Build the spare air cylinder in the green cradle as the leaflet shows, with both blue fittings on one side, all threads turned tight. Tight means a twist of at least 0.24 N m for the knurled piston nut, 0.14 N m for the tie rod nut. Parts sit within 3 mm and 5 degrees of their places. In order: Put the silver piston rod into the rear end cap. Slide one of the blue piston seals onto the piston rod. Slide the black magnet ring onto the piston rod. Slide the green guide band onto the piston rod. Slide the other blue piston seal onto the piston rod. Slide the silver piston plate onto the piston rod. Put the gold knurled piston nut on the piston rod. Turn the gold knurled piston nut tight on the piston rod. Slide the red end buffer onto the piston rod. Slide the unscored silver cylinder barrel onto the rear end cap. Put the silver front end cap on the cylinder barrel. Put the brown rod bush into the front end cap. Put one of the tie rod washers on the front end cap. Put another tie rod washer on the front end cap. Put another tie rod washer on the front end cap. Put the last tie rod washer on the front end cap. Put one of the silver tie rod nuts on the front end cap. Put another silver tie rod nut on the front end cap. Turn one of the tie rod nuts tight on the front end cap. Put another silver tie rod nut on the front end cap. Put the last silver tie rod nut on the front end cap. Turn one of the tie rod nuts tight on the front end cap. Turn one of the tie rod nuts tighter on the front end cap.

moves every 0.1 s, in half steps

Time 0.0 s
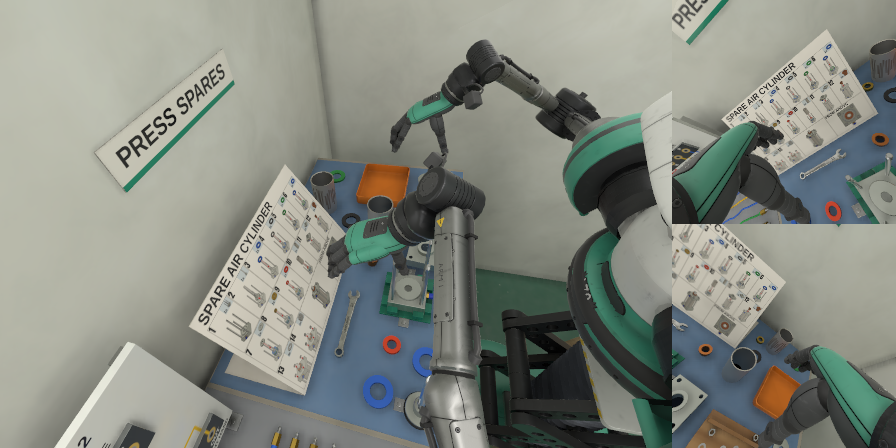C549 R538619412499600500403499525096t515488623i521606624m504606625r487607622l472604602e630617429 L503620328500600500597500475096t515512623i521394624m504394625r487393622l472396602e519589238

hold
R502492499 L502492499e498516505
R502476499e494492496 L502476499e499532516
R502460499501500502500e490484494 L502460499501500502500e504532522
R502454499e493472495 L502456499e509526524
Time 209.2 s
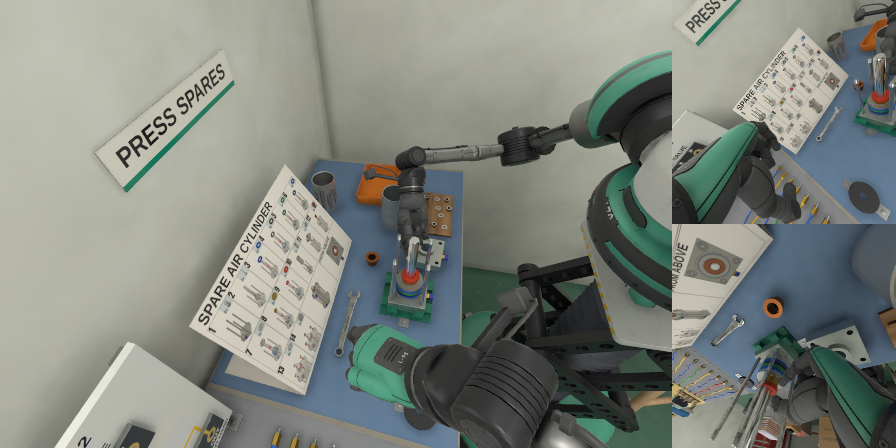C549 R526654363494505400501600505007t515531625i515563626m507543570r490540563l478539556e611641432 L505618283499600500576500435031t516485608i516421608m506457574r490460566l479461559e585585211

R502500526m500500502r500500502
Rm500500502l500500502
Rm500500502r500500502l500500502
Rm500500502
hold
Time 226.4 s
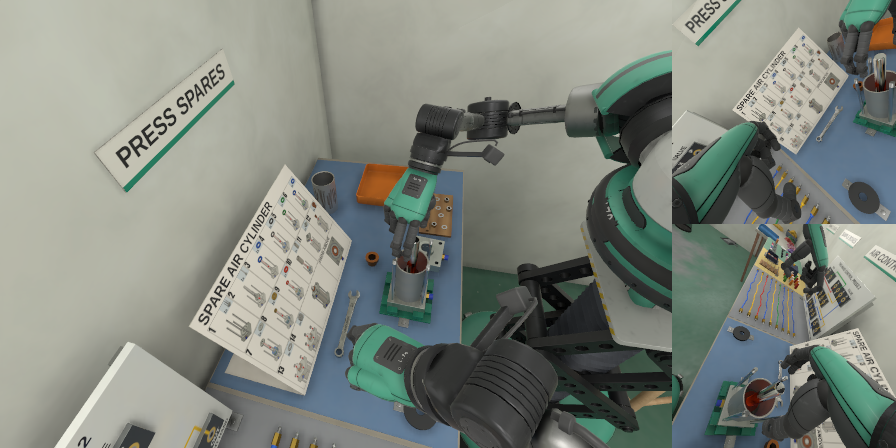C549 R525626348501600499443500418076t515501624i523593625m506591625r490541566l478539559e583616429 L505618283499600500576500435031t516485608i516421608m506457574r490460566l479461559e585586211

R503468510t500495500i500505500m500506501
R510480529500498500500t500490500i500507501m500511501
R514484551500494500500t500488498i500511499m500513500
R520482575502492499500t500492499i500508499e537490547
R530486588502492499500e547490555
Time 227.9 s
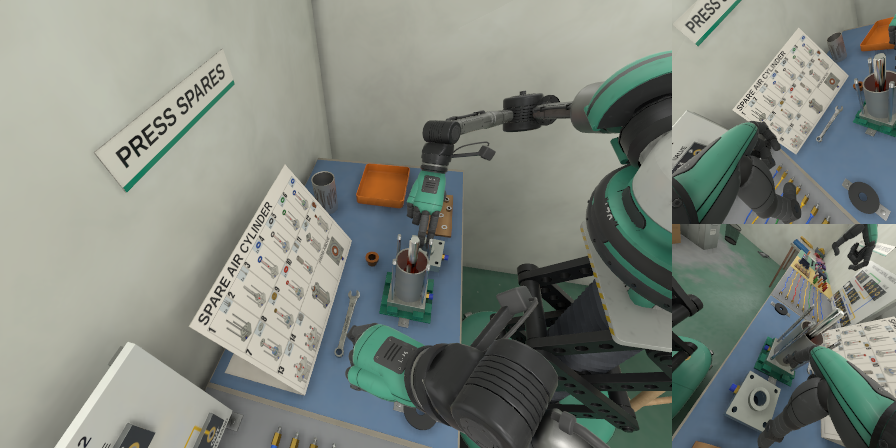C549 R541656378501600500463500407096t515488623i523604625m506606625r490541566l478539559e615625447 L505618283499600500576500435031t516485608i516421608m506457574r490460566l479461559e585586211

R508560503
R504534500
R500512500
R500502500
hold
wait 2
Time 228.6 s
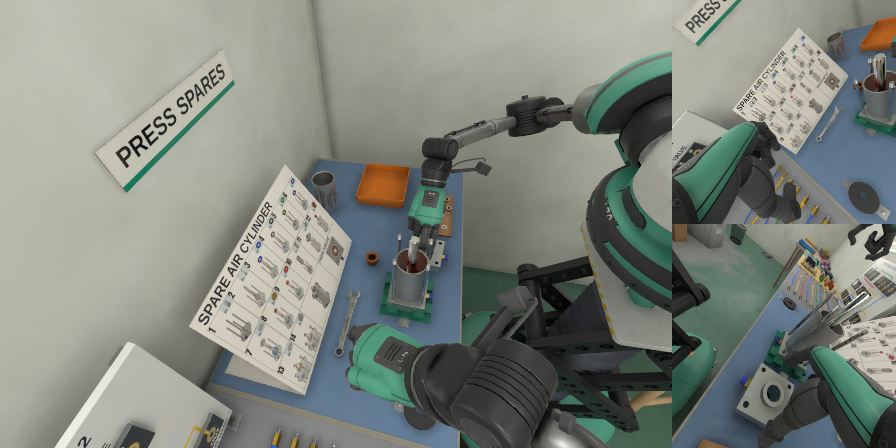C549 R543664378501600500464500407096t515488623i523604625m506606625r490541566l478539559e618627447 L505618283499600500576500435031t516485608i516421608m506457574r490460566l479461559e585586211

R500502500
R497514499
R495526498
R495534498501500502500
R495536498
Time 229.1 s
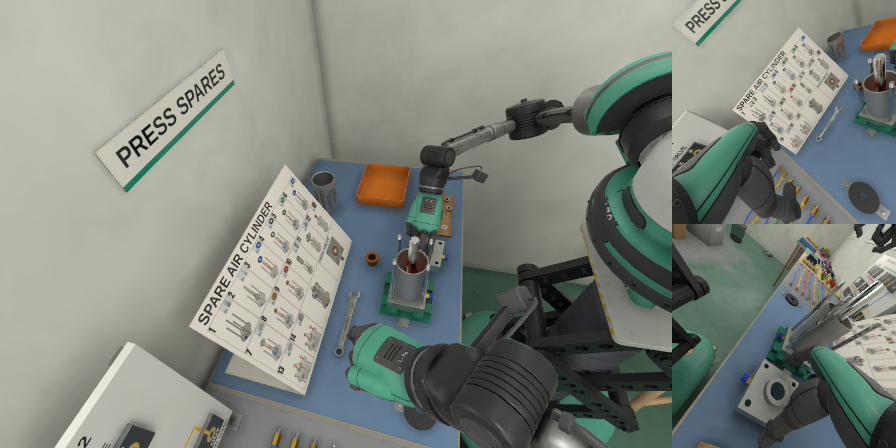C549 R541671378500600500465500406096t515488623i523604625m506606625r490541566l478539559e618629446 L505618283499600500576500435031t516485608i516421608m506457574r490460566l479461559e585586211

R496534500
R497530499e501502497
R499526498
R500522500
R500514500
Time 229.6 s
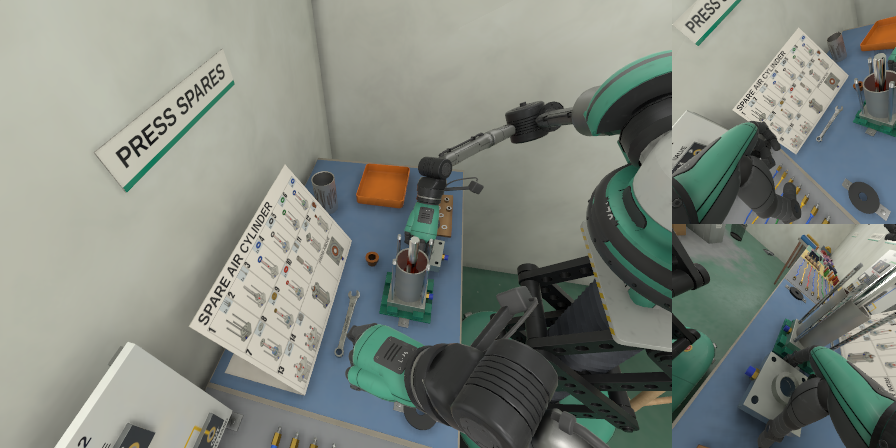C549 R541678378500600500464500407096t515488623i523605625m506606625r490541566l478539559e618630445 L505618283499600500576500435031t516485608i516421608m506457574r490460566l479461559e585585211

hold
R501500502
Rt500507502i500499500m500497500
Rt500509502m500495500
Rm500495500
Rt500499500m500495500
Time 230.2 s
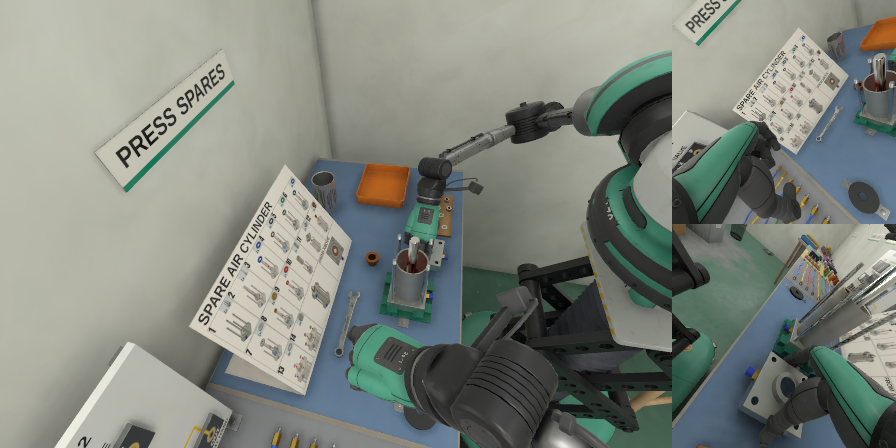C549 R541678378500600500464500407096t515492623i523603625m506602625r490541566l478539559e618631445 L505618283499600500576500435031t516485608i516421608m506457574r490460566l479461559e585585211

Rt500500501m500495500
Rm500495500
Rm500495500
Rm500495500
Rm500495500
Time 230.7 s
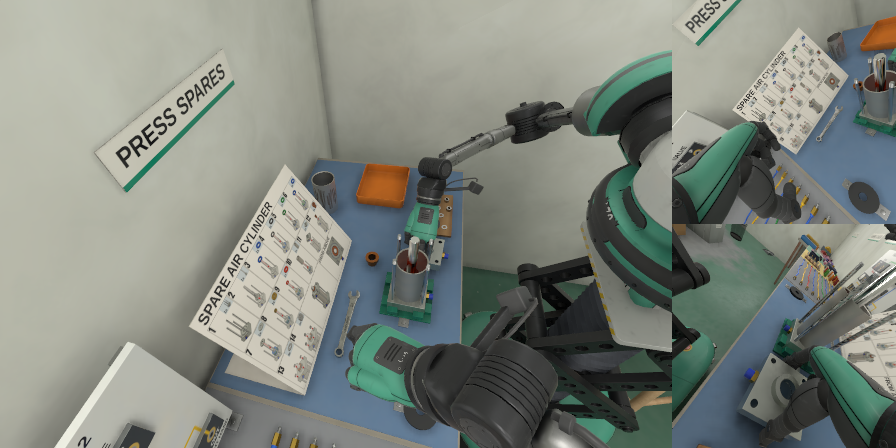C549 R541678378500600500465500407092t515491624i523601626m506594625r490541566l478539559e618631445 L505618283499600500576500435031t516485608i516421608m506457574r490460566l479461559e585586211

Rt500508502i501500500m500497500
Rt500523504i500493502m500491500r500500498l501500498
Rt501538503i499486503m500484499r500500497
R499498498t501541501i499484503m500481498l501500497
R499490498i499484503m499479498r500500497
R499480498r500500497l500500498
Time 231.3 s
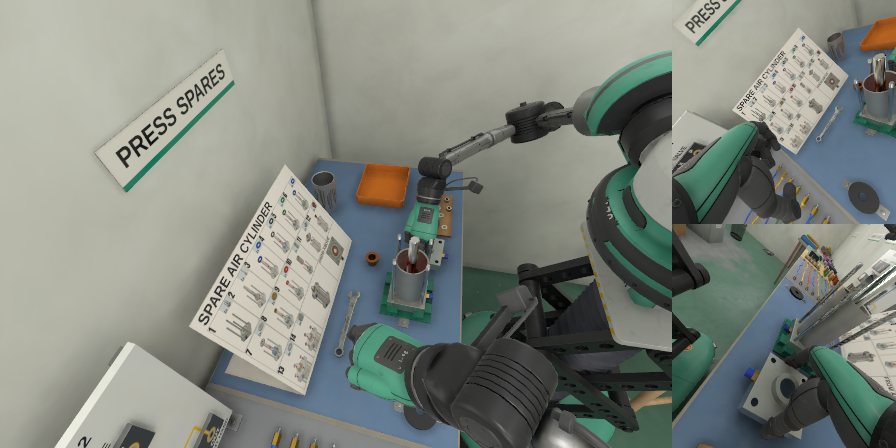C549 R541678378500600500465500407084t515498626i523598627m506595626r490540562l479540556e618630445 L505618283499600500576500435031t516485608i516421608m506457574r490460566l479461559e585586211

R500474500t501535500i499484502m500477497r500500497l500500498
R500474500i499483502r500500497l500500498
R500480500
Ri499486502r500501497l500501498
hold
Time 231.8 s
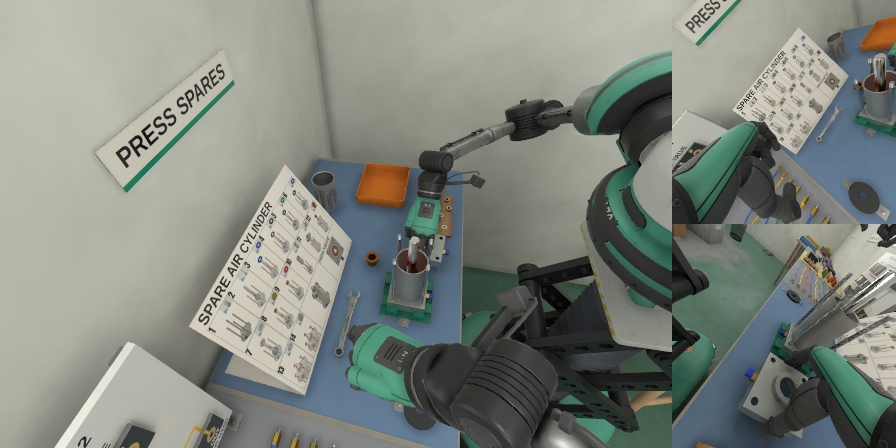C549 R541673378500600501464500407082t515499626i523596627m506595626r490541558l479540553e618629445 L505618283499600500576500435031t516485608i516421608m506457574r490460566l479461559e585585211

hold
R499474498500498500500t500534500r499501499l500501499
R499446498
R496418496500498500500
R491402496r500501499l500501499
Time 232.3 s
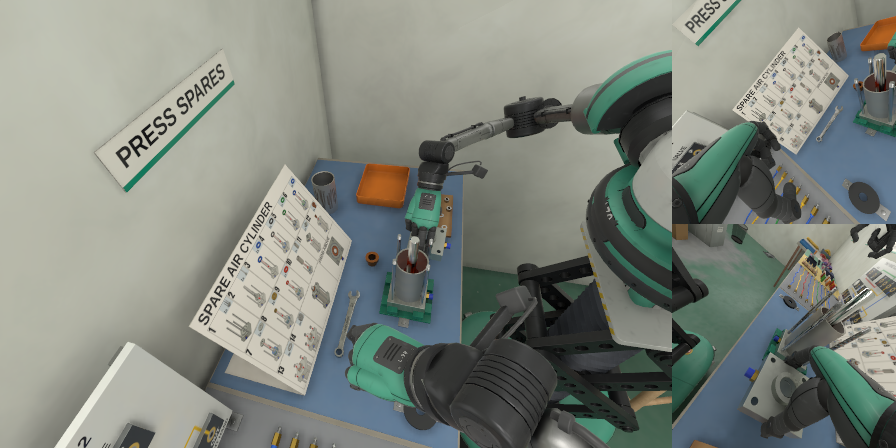C549 R540663378500600500466500406083t515499626i523597627m506595626r490542557l478541552e615627446 L505618283499600500576500435031t516485608i516421608m506457574r490460566l479461559e585586211

R488390495500498500500
R491388496500496500500
R491388496500496500500
R490388494500496500500
R488388495
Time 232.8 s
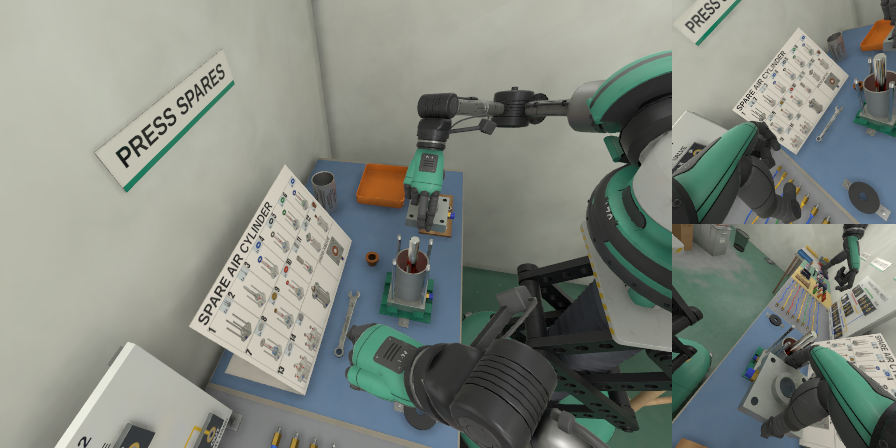C549 R537633376499600500468500405083t515499626i523597627m506595626r490543556l478542551e604619445 L505618283499600500576500435031t516485608i516421608m506457574r490460566l479461559e585586211

R487390493500498500500
R486396485500496500500
R479406470
R469446442499498498500
R462492414499496498500
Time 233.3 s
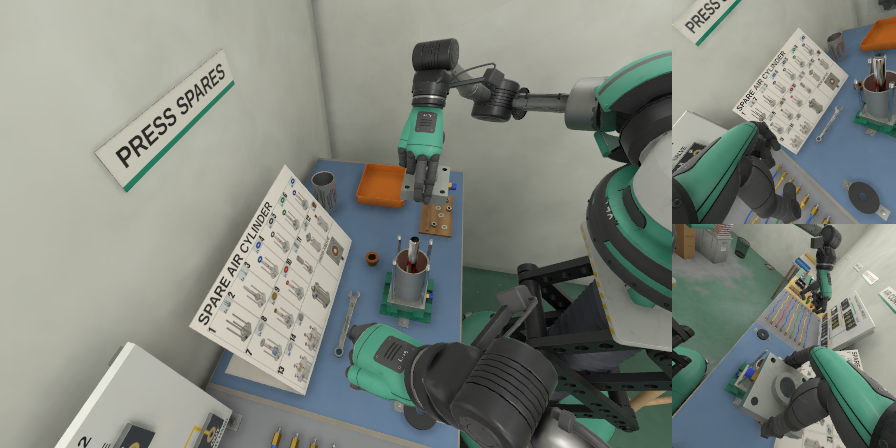C549 R532609368500600500471500404083t515499626i523597627m506595626r490543556l478542551e588609437 L505618283499600500576500435031t516485608i516421608m506457574r490460566l479461559e585585211

R466524405e454502447
R475538410501498502500e466506454
R484538432499498503500
R490530458
R497516481
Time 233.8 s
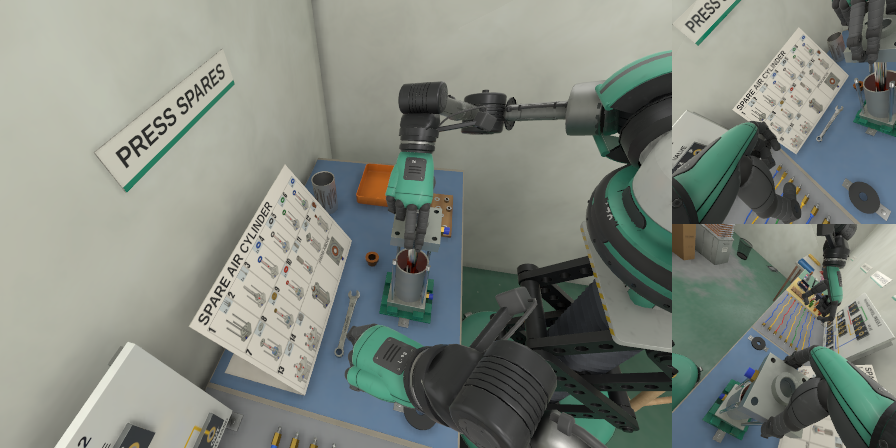C549 R525618348500600501473501404083t515499626i523597627m506595626r490543556l478542551e579610426 L505618283499600500576500435031t516485608i516421608m506457574r490460566l479461559e585586211

R499502494
hold
hold
R501498502497500499500
R501498502496502496500t499534500i500486502
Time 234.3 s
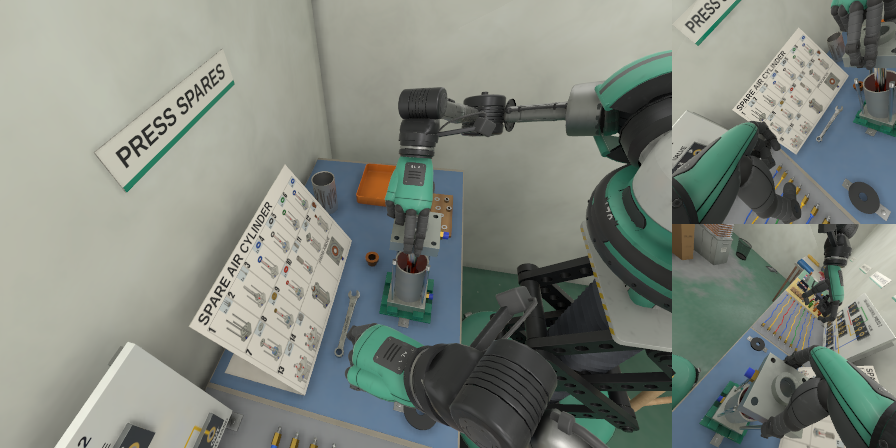C549 R525619347500600500473500404083t515499626i523597627m506595626r490543556l478542551e579611425 L505618283499600500576500435031t516485608i516421608m506457574r490460566l479461559e585586211

R498498501496504496500
R498498501496504496500
R500498500496502497500
hold
hold
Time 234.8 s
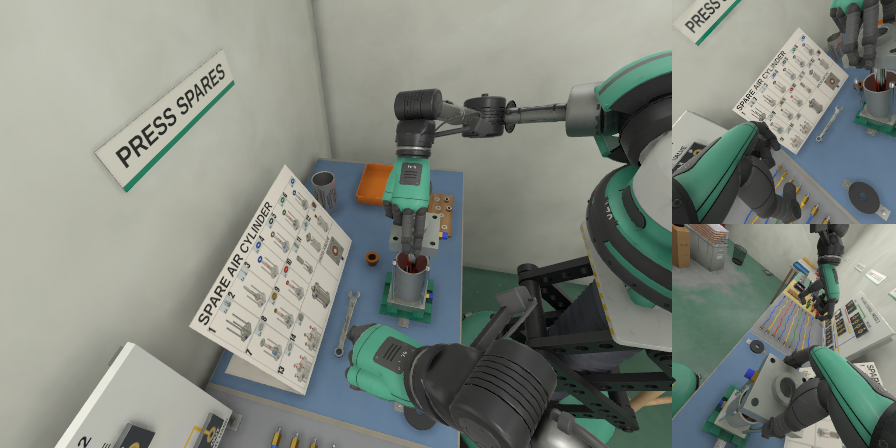C549 R524619347503600496471497404083t514499626i524597627m507595626r490543556l478542551e579612425 L505618283499600500576500435031t516485608i516421608m506457574r490460566l479461559e585586211

R502506499
R504518498t501533500i499486502m499476497
R502526499
R501528502
R503526501
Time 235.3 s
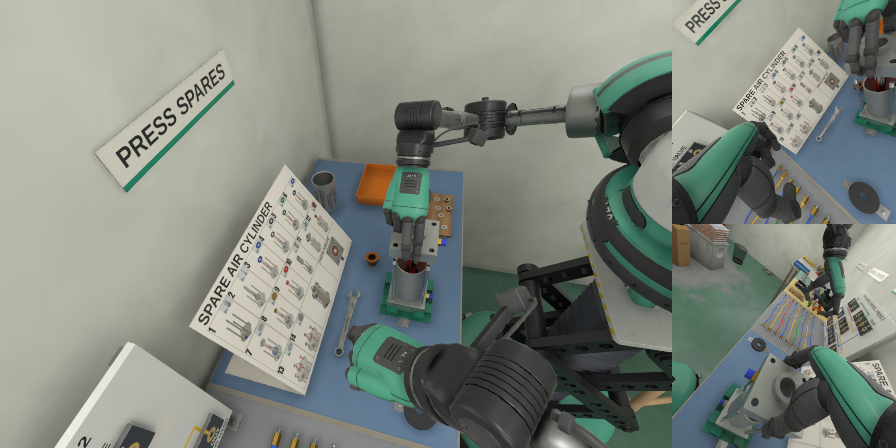C549 R525625347503600496471497404083t514498625i524597627m506595626r490543556l478542551e581615426 L505618283499600500576500435031t516485608i516421608m506457574r490460566l479461559e585586211

R502522499
R500512500t502534501i499486502
hold
hold
hold
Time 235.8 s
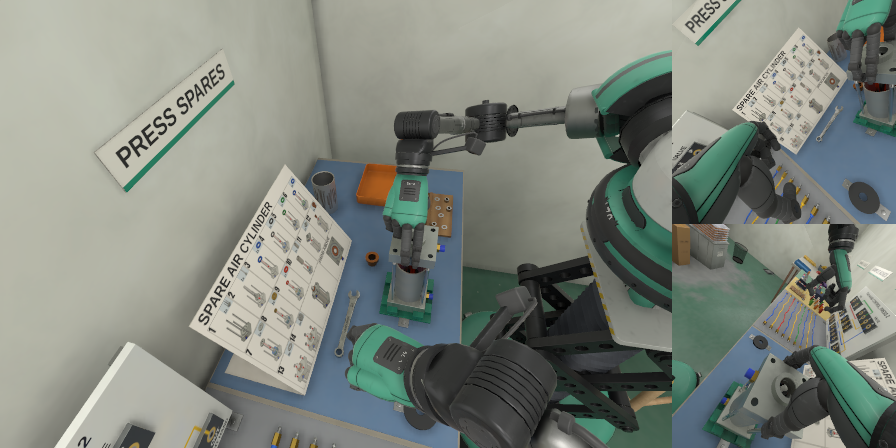C549 R525629347503600496471497404083t515498626i523597627m506595626r490543556l478542551e582617426 L505618283499600500576500435031t516485608i516421608m506457574r490460566l479461559e585586211

R503502501500502500500
R503506501
R502508499
R500508500
R500510500
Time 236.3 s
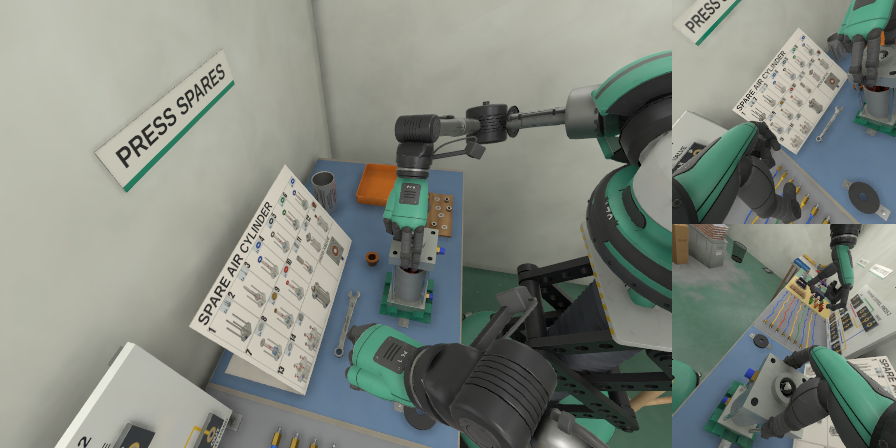C549 R525631347503600496470497405083t515498626i523597627m506595626r490543556l478542551e583618427 L505618283499600500576500435031t516485608i516421608m506457574r490460566l479461559e585586211

R500508500
R502504499
hold
hold
hold
R501500502
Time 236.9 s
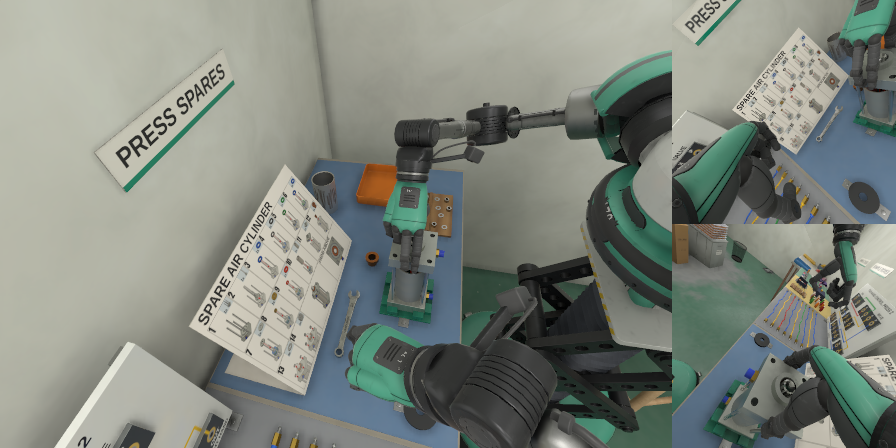C549 R525633347503600496470497405083t515498626i523597627m506595626r490543556l478542551e583619427 L505618283499600500576500435031t516485608i516421608m506457574r490460566l479461559e585586211

R501504502
R500506500
R502506499
hold
hold
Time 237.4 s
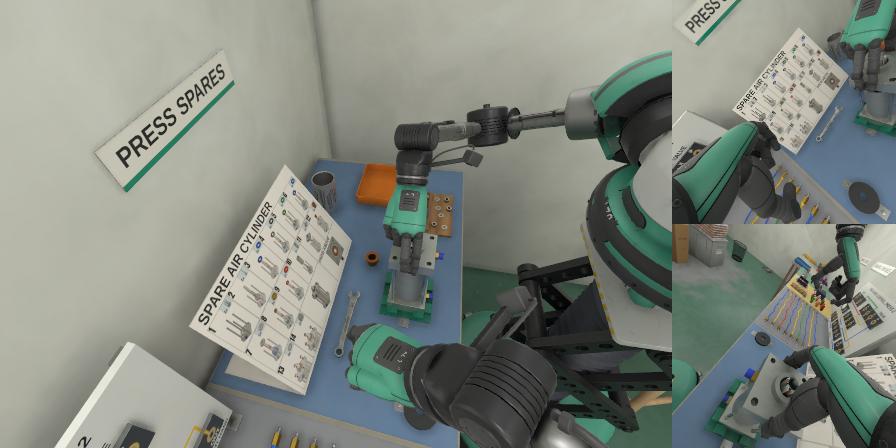C549 R525635347503600496470497405083t515498626i523597627m506595626r490543556l478542551e584620427 L505618283499600500576500435031t516485608i516421608m506457574r490460566l479461559e585586211

R500496500
hold
R500498500
R502504499
R502510499
R501512502
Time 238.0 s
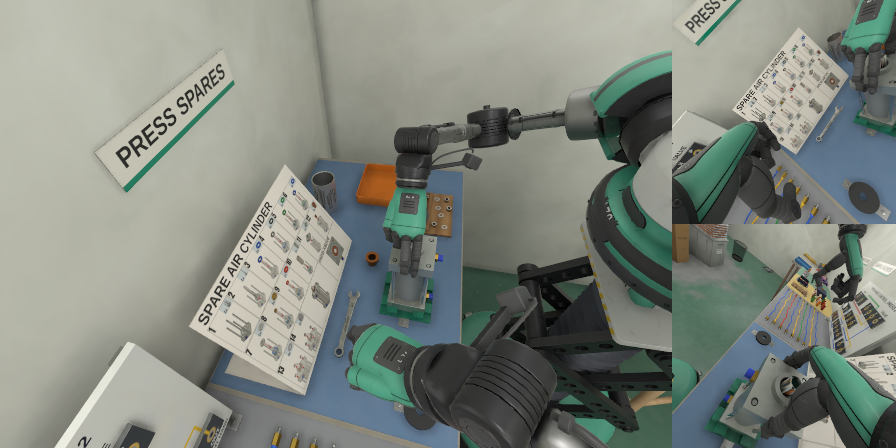C549 R525637347503600496470498405083t515498626i523597627m506595626r490543556l478542551e584620427 L505618283499600500576500435031t516485608i516421608m506457574r490460566l479461559e585586211

R500514500
R500514500
R502510499
R502504499
hold
R501502502
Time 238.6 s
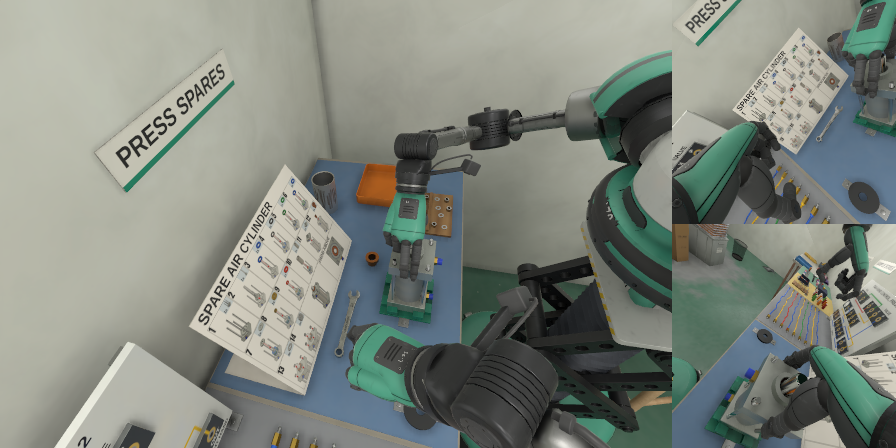C549 R525640347503600497470498405083t515498626i523597627m506595626r490543556l478542551e585622427 L505618283499600500576500435031t516485608i516421608m506457574r490460566l479461559e585585211

hold
R500504500t501525502i499490502m500482499
Rt500508501i500496501m500494500
Rt500499500i500499500m500501500
Rt500499500i501500500m500501500
R501504502t500499500i500501500m500502500
Ri500502500m500502500
Rt500501500m500502500
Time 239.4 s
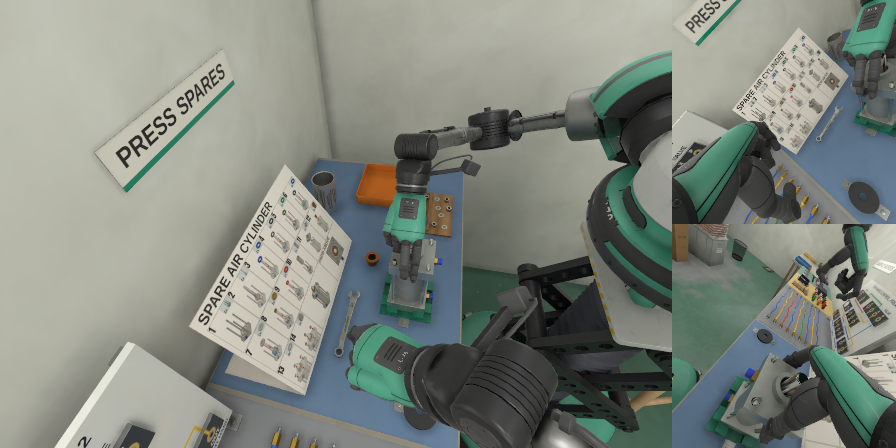C549 R525640347503600496470497405091t515493625i524601626m506598626r490543556l478542551e585622427 L505618283499600500576500435031t516485608i516421608m506457574r490460566l479461559e585586211

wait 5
Rt501501500
hold
hold
hold
Ri499499500
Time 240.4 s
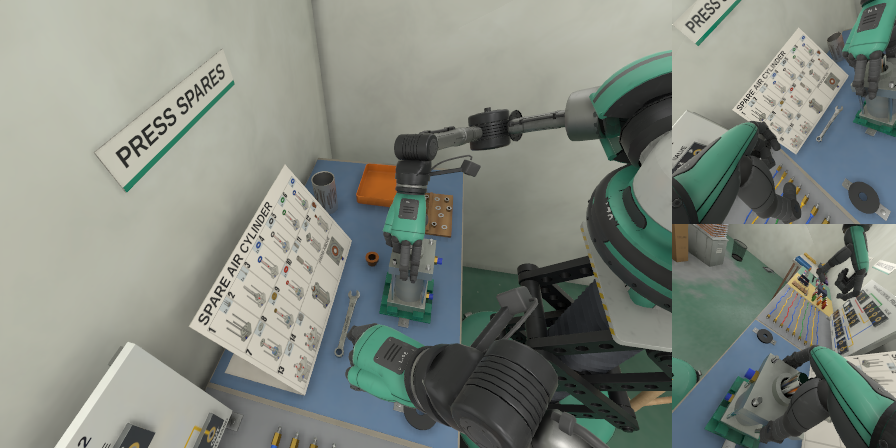C549 R525641347503600496470497405091t515494624i523601626m506599626r490543556l478542551e585622427 L505618283499600500576500435031t516485608i516421608m506457574r490460566l479461559e585586211

Rt501501500
Rt501503500
Rt501504501i500499500
Rt501505501
Rt500504501
hold
Rt500503500
Ri501498500
hold
hold
hold
Ri500499500
Rt499503501
Ri500500499
hold
Ri500501499
Ri500501499
Ri500502499
hold
Ri501502499
hold
Ri501502498
Ri501503498
hold
Ri500503498
hold
Ri500503498
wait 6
R500498500
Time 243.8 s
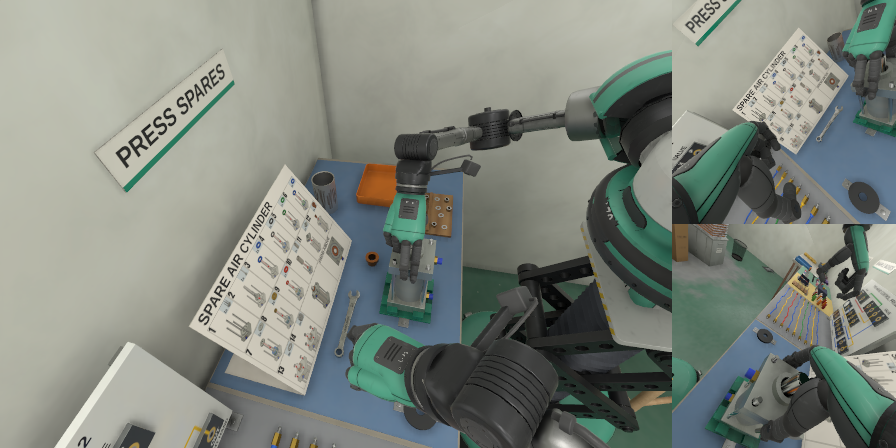C549 R525641348503600496470497405090t515496625i523603625m506599626r490543556l478542551e585622427 L505618283499600500576500435031t516485608i516421608m506457574r490460566l479461559e585586211

R500486500
R500470500i501503498
R500458500i500502499
R500456500i500498501
R500456500t500499500m500502500r500499502l500499501
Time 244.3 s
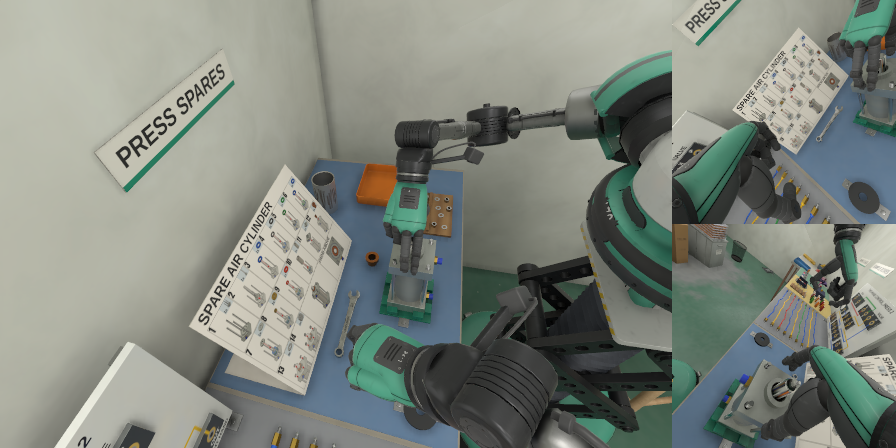C549 R525633348503600496470497405087t515497625i523600626m506599626r490543556l478542551e583619427 L505618283499600500576500435031t516485608i516421608m506457574r490460566l479461559e585586211

R500458500t500495500i500502500m500505500r500497503l501498504
R500460500t500494499i500503499r500498506l500499503
R499466503t500502499i500501499m500498499r500499509l501498507
R492482515500502500500t500510500i500495499m500490499r500500507
R479500530500504500500t500513500i500492499m500489500
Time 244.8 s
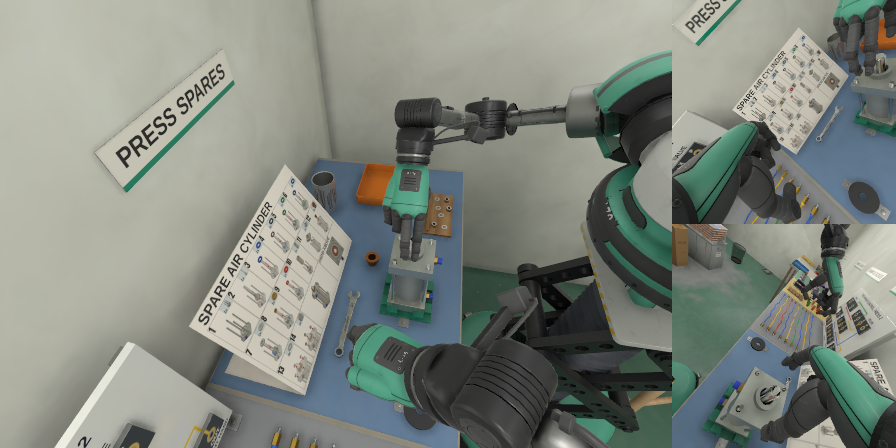C549 R524624349503600496470497405086t515498624i523598627m506598625r490540565l479539558e581615426 L505618283499600500576500435031t516485608i516421608m506457574r490460566l479461559e585586211

R465512551501504502500t500512500m500488500e509492518
R457520566501506502500t500505500i500492499m500488500
R454534570503508501500t500505500i500490500m500495500
R458550563503508501500i500494500m500496500
R466570548504506503500t500501500i500499500m500499500
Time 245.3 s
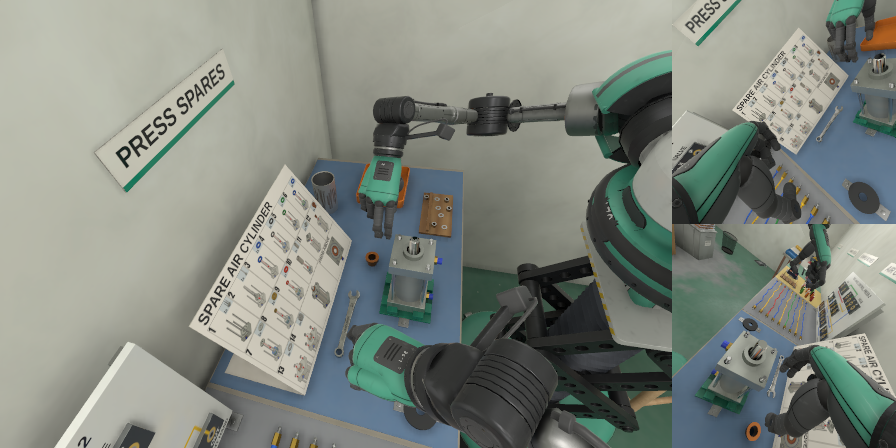C549 R513631365502600497464498407060t515510624i523584625m506585625r490540566l479539559e584615431 L505618283499600500576500435031t516485608i516421608m506457574r490460566l479461559e585586211

R477582534502506504500t501508500i500497500m500494499r500500499l500500499
R484588526501508502500t500501500i500498500m500499500r500501500l500500501
R485590523503508501500t500507500i500496500m500497500r500500499l501500500
R486590521503506501500t500497500i501500500m500501501r500500501l500500501
R487582518501504502500
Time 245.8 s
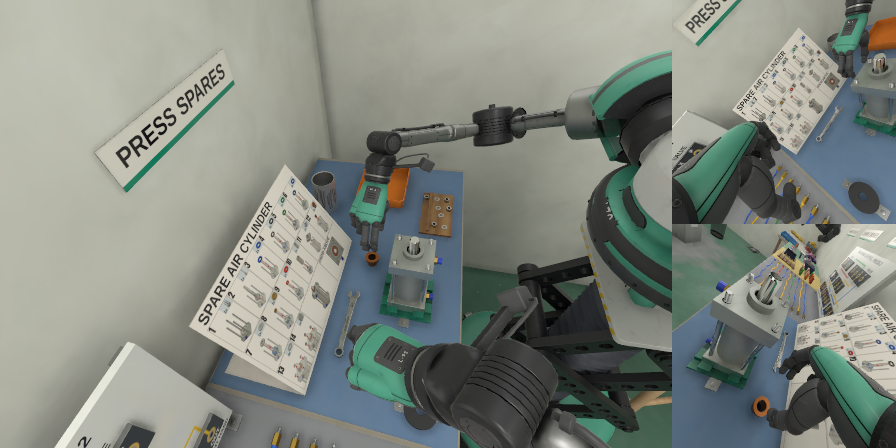C549 R508653373501600499459500409051t515515624i523581625m506581625r490540566l479539559e589623431 L505618283499600500576500435031t516485608i516421608m506457574r490460566l479461559e585586211

R491564513501504502500i500501500
R496544506t500499500
R498522501r500500499
hold
hold
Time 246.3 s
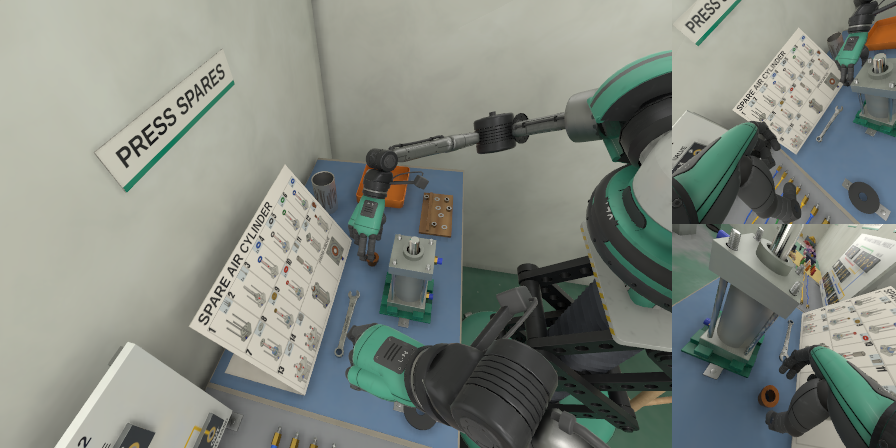C549 R506666375500600500457500410056t515511624i523582625m506582626r490540566l478539560e591627430 L505618283499600500576500435031t516485608i516421608m506457574r490460566l479461559e585586211

R498512501
R494528501
R494534501
R496532500501500502500
R499528498
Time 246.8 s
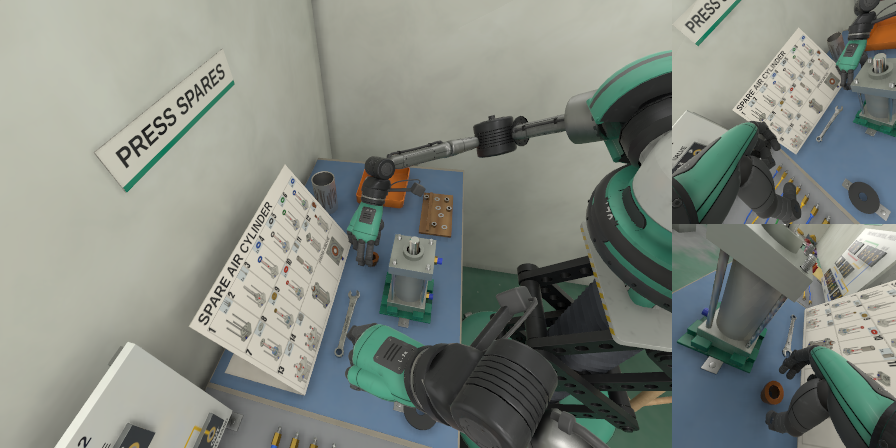C549 R505673376500600500457500410056t515512624i523582625m506582626r490540566l478539560e591629428 L505618283499600500576500435031t516485608i516421608m506457574r490460566l479461559e585586211

R500522500
R501514502
Re499496503
hold
Rt500503500i500497500m500497500
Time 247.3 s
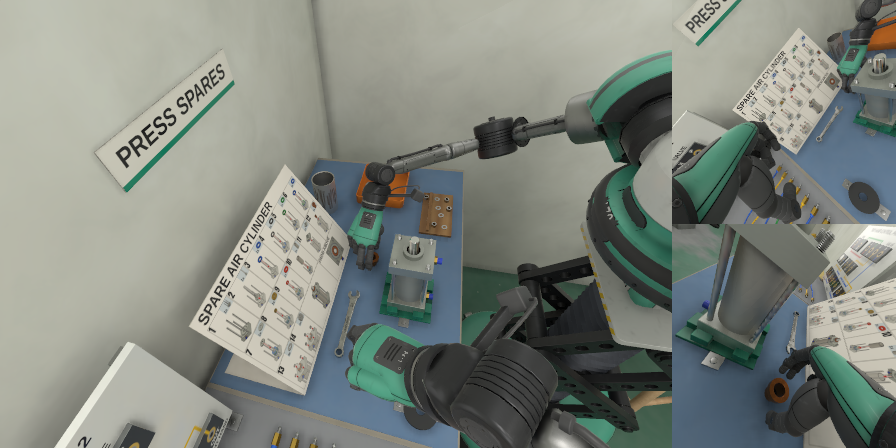C549 R505676376499600500457500410056t515512624i523582625m506582626r490540566l478539560e591629428 L505618283499600500576500435031t516485608i516421608m506457574r490460566l479461559e585585211

Rt500505500i500495500m500495500
Rt500505500i500495500m500494500
Rt500504500i500495500m500494500
Rt500504500i500495500m500494500
Rt500504500i500495500m500494500
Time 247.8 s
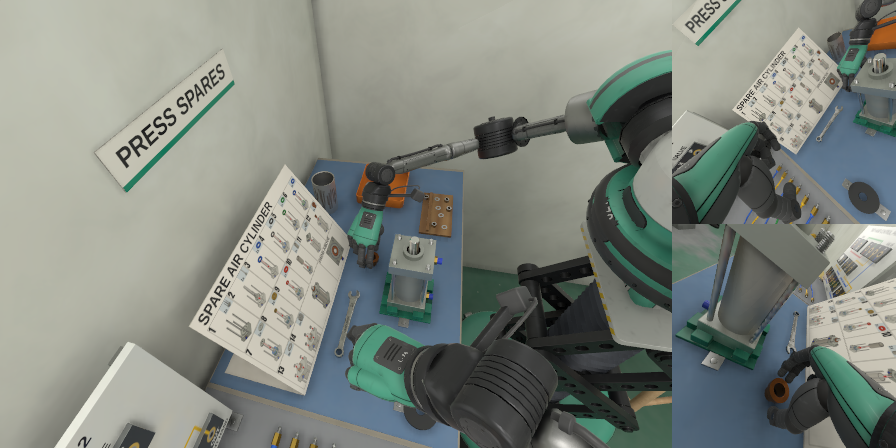C549 R505676376499600500457500410042t515518624i523575625m506573626r490540566l478539560e591629428 L505618283499600500576500435031t516485608i516421608m506457574r490460566l479461559e585585211

Rt500504500i500495500m500494500
Rt500504500i500495500m500494500
Rt499504500i500495500m500494499
Rt499505500i500495500m500499499
Rt500501500i501500500m500499499
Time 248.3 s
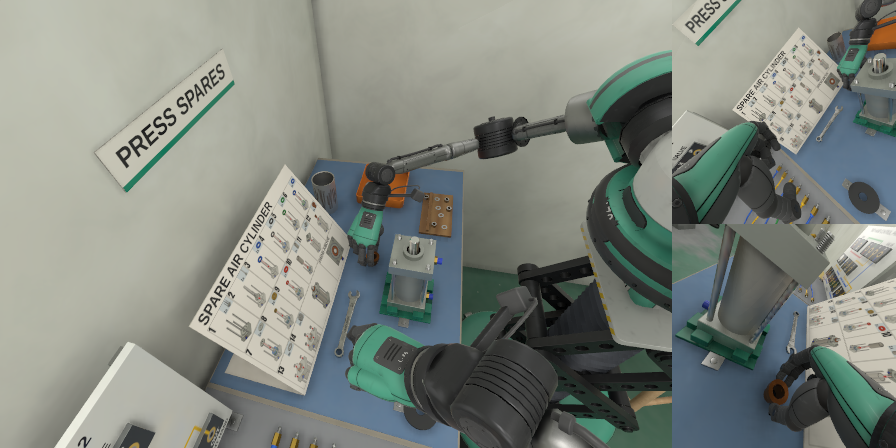C549 R505676376499600500457500410031t515522625i524568626m506567626r490540566l478539560e591629428 L505618283499600500576500435031t516485608i516421608m506457574r490460566l479461559e585585211

Rt501507498i500498499m500496498l501500499
Rt502513497i499494498m500492498r500500497l501500497
Rt501516496i499493498m500492497
R500496500i499492499m500492498r500500497l501500497
R500488500r500500497l501500497
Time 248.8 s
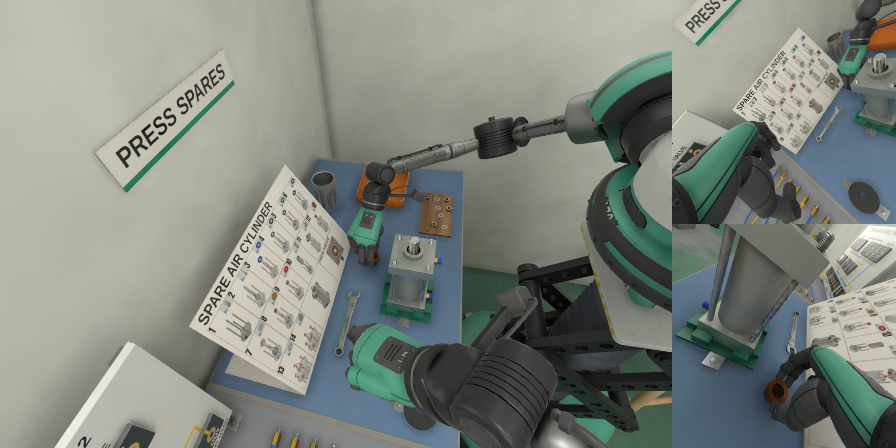C549 R505676376499600500457500410028t515524624i524568625m506565625r490540563l479539557e591629428 L505618283499600500576500435031t516485608i516421608m506457574r490460566l479461559e585585211

R500480500t501515497i498492498
R500476500m500492497r500500497l500500498
R500476500t501516496i499492497r500500497l500500498
Rt501517496l500500498
R502494499i499492498r500501498l500501498
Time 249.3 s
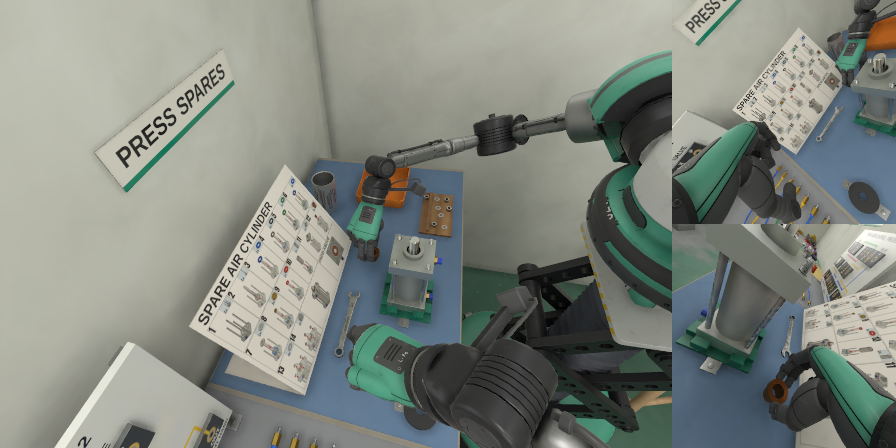C549 R505671376499600500457500410028t515523624i524568625m506565625r490540559l479539553e591628429 L505618283499600500576500435031t516485608i516421608m506457574r490460566l479461559e585585211

hold
hold
R502478499r499501499l500501499
R503454496
R506428490
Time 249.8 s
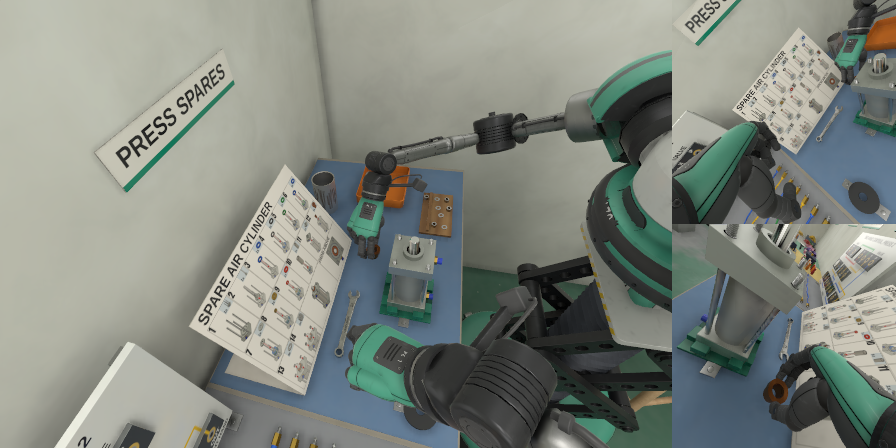C549 R505666375499600500457500410028t515524624i524568625m506565625r490541557l478541551e591626429 L505618283499600500576500435031t516485608i516421608m506457574r490460566l479461559e585585211

R513408485r500502499l500501499
R513398482
R513396482
R515396481e478458504
R515396481
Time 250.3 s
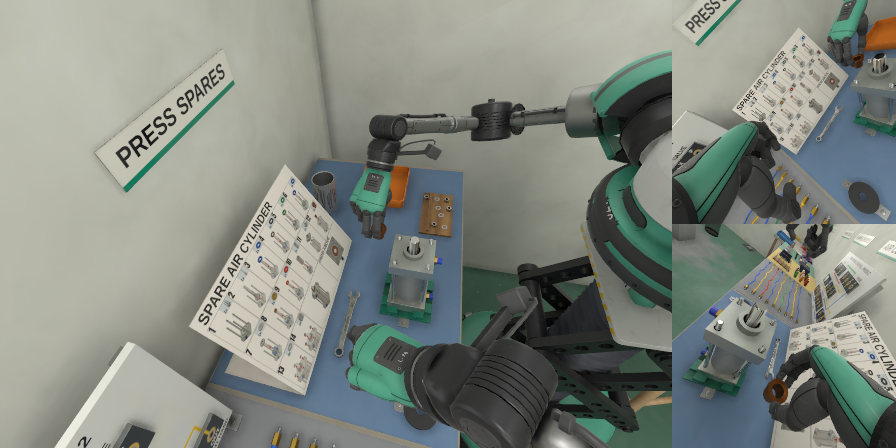C549 R509639370499600500457500410028t515524624i524568625m506565625r490543556l478542551e587618432 L505618283499600500576500435031t516485608i516421608m506457574r490460566l479461559e585585211

R517400476
R525406465
R537424448
R547444434
R551462428
